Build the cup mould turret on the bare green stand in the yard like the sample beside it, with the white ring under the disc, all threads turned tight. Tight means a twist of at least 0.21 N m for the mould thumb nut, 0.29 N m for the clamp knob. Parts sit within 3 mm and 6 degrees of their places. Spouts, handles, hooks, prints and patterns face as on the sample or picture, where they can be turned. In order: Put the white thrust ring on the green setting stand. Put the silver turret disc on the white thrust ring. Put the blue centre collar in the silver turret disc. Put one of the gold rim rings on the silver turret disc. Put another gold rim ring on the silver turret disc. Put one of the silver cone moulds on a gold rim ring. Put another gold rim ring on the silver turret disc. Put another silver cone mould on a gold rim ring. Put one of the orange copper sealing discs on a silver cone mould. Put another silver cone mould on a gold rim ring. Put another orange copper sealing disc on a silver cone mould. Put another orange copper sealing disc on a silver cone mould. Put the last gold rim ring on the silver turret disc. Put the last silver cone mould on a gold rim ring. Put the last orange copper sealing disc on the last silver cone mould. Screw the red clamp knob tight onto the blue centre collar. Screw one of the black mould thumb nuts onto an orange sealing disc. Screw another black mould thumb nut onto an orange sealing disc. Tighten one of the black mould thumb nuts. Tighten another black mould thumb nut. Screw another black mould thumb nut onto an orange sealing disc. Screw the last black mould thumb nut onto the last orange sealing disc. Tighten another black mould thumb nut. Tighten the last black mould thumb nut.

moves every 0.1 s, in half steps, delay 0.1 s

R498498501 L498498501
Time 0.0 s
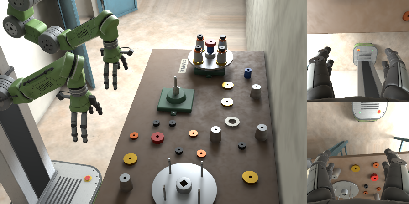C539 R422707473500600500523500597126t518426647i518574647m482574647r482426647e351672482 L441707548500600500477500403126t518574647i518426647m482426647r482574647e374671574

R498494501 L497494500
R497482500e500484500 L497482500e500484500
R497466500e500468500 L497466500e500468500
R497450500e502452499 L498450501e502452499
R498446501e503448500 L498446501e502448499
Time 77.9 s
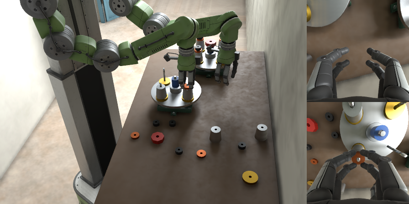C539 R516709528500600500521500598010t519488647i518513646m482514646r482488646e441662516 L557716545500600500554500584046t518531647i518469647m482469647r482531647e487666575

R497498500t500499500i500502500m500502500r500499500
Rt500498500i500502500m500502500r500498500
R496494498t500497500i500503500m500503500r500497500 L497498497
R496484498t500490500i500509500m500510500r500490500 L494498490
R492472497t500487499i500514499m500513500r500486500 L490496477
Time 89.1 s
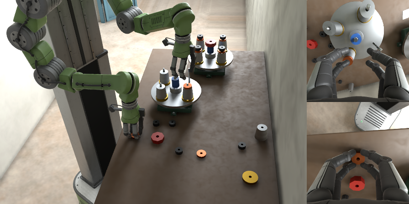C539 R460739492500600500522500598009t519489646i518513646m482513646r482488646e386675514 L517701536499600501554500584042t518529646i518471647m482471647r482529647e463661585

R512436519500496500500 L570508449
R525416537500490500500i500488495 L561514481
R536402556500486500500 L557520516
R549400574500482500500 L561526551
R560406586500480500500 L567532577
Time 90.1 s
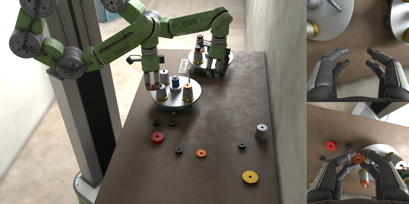C539 R483700525500600499494501600008t519489646i518513646m482513646r482488646e412662512 L552714555499600500554501584042t518529646i518471647m482471647r482529647e480664579

R528496544502488499500 L522510531
R518516530502492499500 L509504516
R509522516502496499500
R502516509
hold
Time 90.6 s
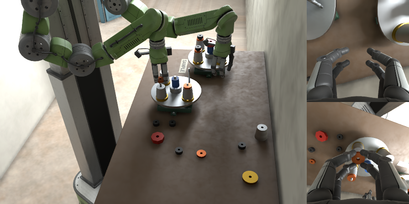C539 R489702532500600500487500599008t519489646i518513646m482513646r482488646e418664514 L555716559500600500554500584042t518529646i518471647m482471647r482529647e482665580

R497502500
hold
Rt499508497m500488495r500511496
hold
hold
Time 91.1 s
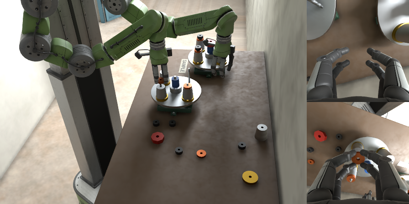C539 R489703532500600500487500599008t519489646i518513646m482513646r482488646e418664514 L555716559500600500554500584042t518529646i518471647m482471647r482529647e482665580

R495498497 L496498498
hold
hold
L497496500
hold
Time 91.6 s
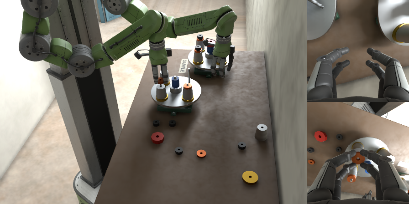C539 R488702532500600500487500599008t519489646i518513646m482513646r482488646e417664514 L555716559500600500554500584042t518529646i518471647m482471647r482529647e482665580

hold
R497504500
R497510500
R497512500
R497512500e497500500
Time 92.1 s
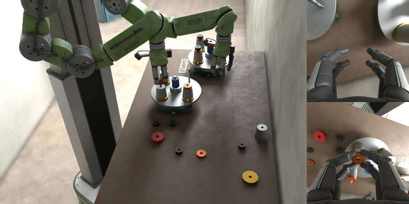C539 R488704532500600500487500599008t519489646i518513646m482513646r482488646e417665514 L555716559500600500554500584042t518529646i518471647m482471647r482529647e482665580

R499514498e496502498
R497520500e496504498
R497520500
R497514500
R497506500
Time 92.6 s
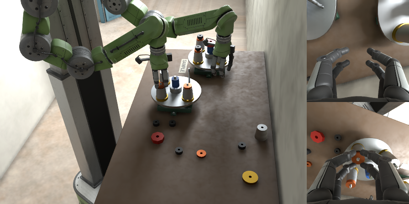C539 R488709532500600500487500599008t519489646i518513646m482513646r482488646e416666514 L555716559500600500554500584042t518529646i518471647m482471647r482529647e482665580

hold
hold
hold
R497500500500498500500t500504498i500494498m500494498r500506498 Lt500499500i500503500m500503500r500497500
Rt500499500i500499500m500499500r500501500 Lt500495499i500508498m500508498r500492498
R497500500500498500500i500501500m500501500r500499500 Lt500499500i500502500m500502500r500498500
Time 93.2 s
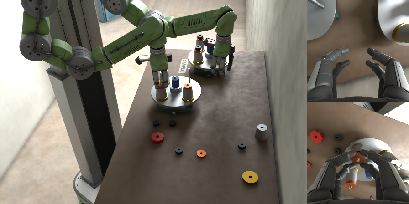C539 R488709532500600500487500599010t519488646i518514646m482513646r482488646e416666514 L555716559500600500554500584038t518528646i518474646m482474646r482527646e482665580

Rt500499500i500502500m500502500r500498500 L496498498i500499500m500499500
R497498500t500498500i500502500m500502500r500498500 L492498488t500501501r500503501
R497494500t500497500i500503500m500503500r500497500 L488498474
R496484498t500490500i500509500m500509500r500491500 L481496448
R492476497t500490500i500510500m500510500r500490500 L474496425
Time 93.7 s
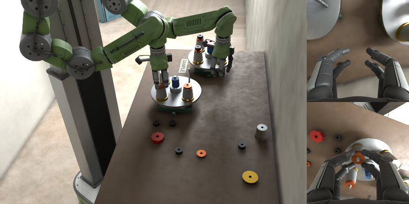C539 R488708532500600500486500599019t519483647i518518646m482518646r482483646e416666514 L553716554500600501554500584038t518527647i518473646m482473646r482527647e481665579

R478470487i500506500m500507500r500492500 L464496398
R462472481 L457498381
R441486469r500499500e443488484 L453500371
R426508461e422496481 L450504368
R408526450 L450508368
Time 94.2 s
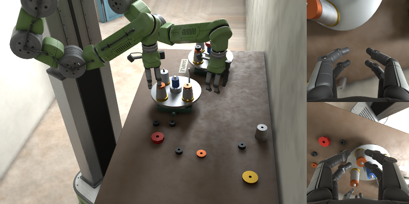C539 R478704526500600500486500599033t519475647i518524646m482525647r482476646e405663511 L544716524500600501554499584038t518527647i518473646m482473646r482527647e483665570

R396534445 L453510368
R395536444 L455514370
R401536448498502501500 L455520370
R419532459 L456526371
R438528469 L457532373
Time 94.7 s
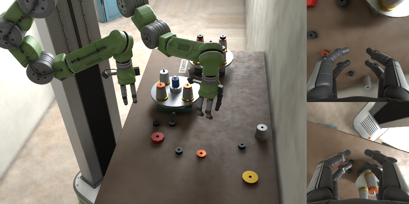C539 R453712512501600500487500599033t519475647i518524646m482525647r482476646e378665509 L532721490500600502554499584038t518527647i518473646m482473646r482527647e487664552

R463522482 L458540380
R481518490 L462546390
R493510498 L470546412
L480544438
R498500504500500500500 L489536467
